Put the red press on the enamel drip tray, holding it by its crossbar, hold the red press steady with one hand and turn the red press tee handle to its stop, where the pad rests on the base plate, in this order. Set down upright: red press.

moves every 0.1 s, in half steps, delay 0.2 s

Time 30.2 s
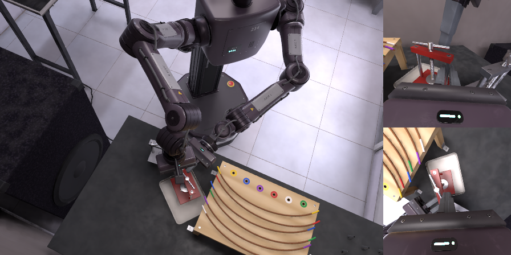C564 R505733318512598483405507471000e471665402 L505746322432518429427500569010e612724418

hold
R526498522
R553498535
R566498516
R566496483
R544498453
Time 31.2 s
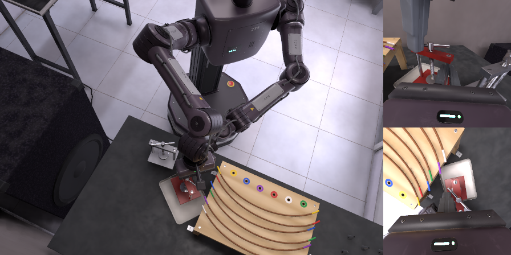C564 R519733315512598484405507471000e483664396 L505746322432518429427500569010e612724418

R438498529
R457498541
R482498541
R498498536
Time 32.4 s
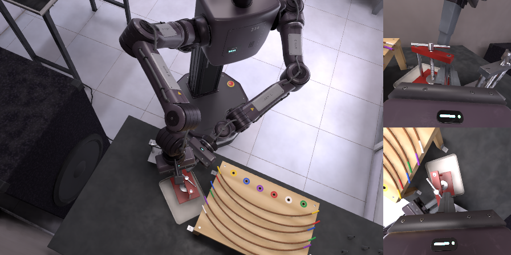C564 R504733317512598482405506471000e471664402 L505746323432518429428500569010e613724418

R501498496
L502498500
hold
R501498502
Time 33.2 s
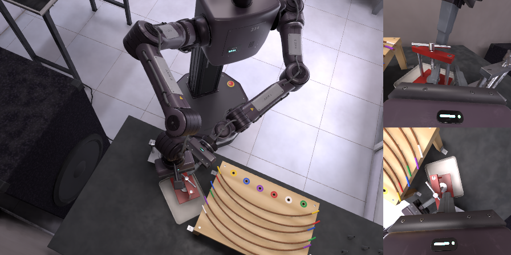C564 R504733314512598484405507471000e474664400 L505746322432518429427500569033e613724418

R458498451486478491500 L563480566
R458500459486478491500 L565478573
R469498474490484491500 L562480570
R486496489493492494500 L551484555
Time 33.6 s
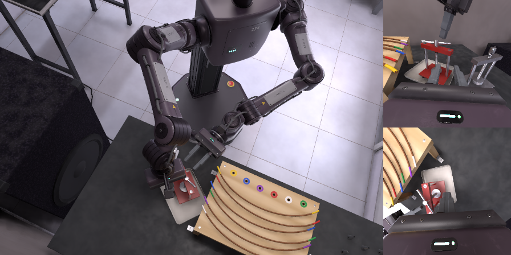C564 R499732306516597481407509464000e476667397 L514744331433518428427499568033e629723420

R496498499 L536490539
L517494523
hold
hold
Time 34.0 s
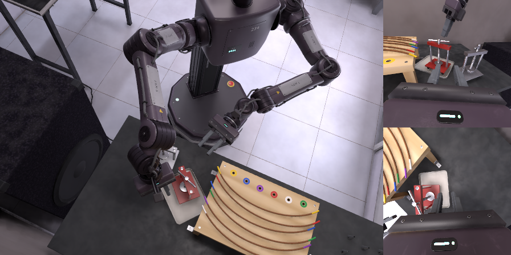C564 R493732301523594477412511454022e474669396 L526740345433518428427500569033e644722425

hold
R503518503
R508542502
R510568500
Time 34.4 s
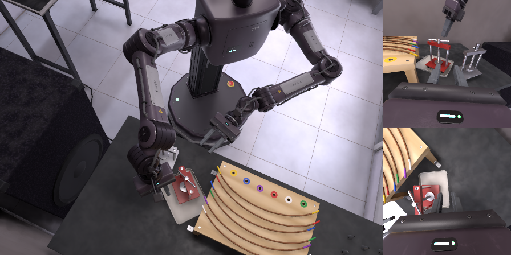C564 R493733301523594477412511455022e474669396 L527740345432519429427500569033e644721426

R513580499
R510582500
R510574500
R508556500
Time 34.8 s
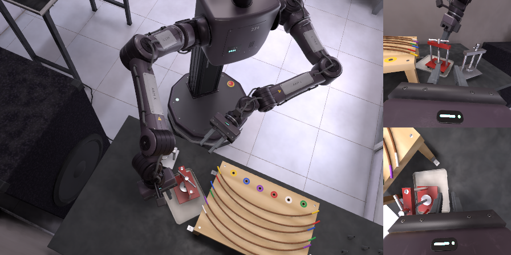C564 R495747300523595477412511455022e470674395 L527740345432519429427500569033e644721426

R508538500
R508528500
R506526499
R504514501
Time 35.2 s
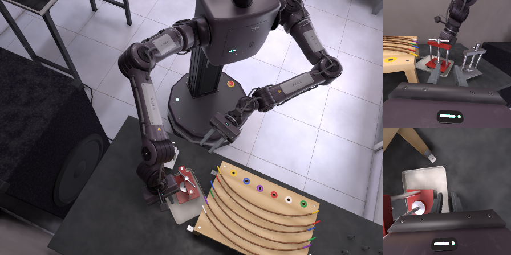C564 R497760300523595477411511455022e469680392 L527740345432519429427500569033e644721426

R501502502
hold
R500496502500500500478
hold
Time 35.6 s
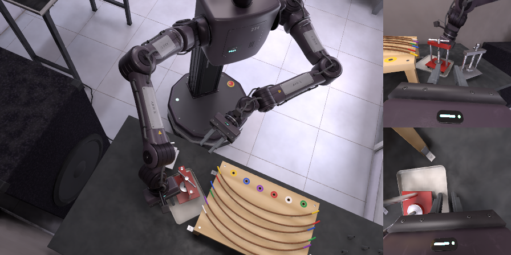C564 R497764299523595477412511455022e469682391 L527740345432519429427500569033e644721426

hold
hold
hold
hold
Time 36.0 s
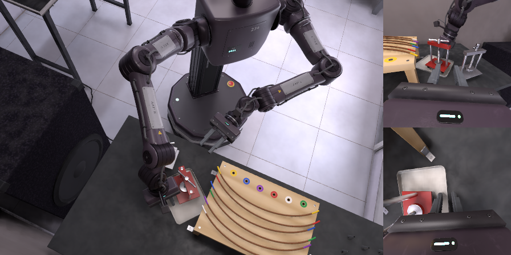C564 R497764299523595477412511455020e469682391 L527740345432518429427500569033e644721426

R499498504
R482498500500504500500
R462498497500510500500
R439496490500514500500
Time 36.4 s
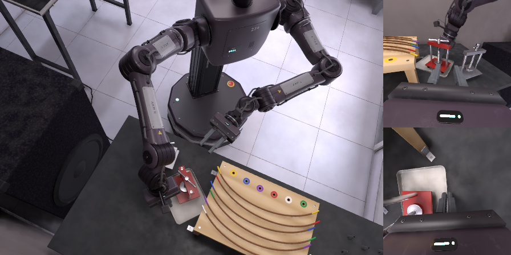C564 R497764299523595477412511454003e469681391 L527740345432518429427500569033e644721426

R426496483500518500500
R422496475500524498500 L501498502
R425496468499528498500
R438496457498534500500
